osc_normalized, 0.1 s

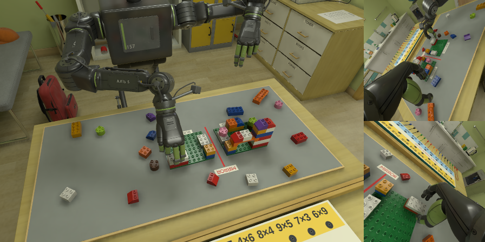R 622 -1 79, 0 -2 -100, 100 -3 0, 47, tips 15 16 124, 24 78 126, 6 78 126, -10 40 62, -22 40 57. L 376 329 215, 1 1 -100, -82 57 -1, 48, tips 14 -15 125, 23 -79 125, 6 -79 126, -10 -40 66, -21 -39 59. Base. Camera 1051 -123 673, -66 22 -71, 31 95 1

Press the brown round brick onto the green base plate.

[-0.011, -0.085, 0.014, -0.003, 0.003, -0.099, 0.01, 0.000, 0.000, 0.000, 0.000, 0.000, 0.000, 0.000, 0.000, 0.000, 0.000, 0.000, 0.006, 0.000, 0.000, 0.000, 0.000, 0.000, 0.000, 0.000, 0.000, 0.000, -0.01, 0.000, 0.000, 0.000, 0.000, 0.000, 0.000, 0.000, 0.000, 0.000, 0.000, 0.000, 0.000, 0.000, 0.000, 0.000, 0.000, 0.000, 0.000]
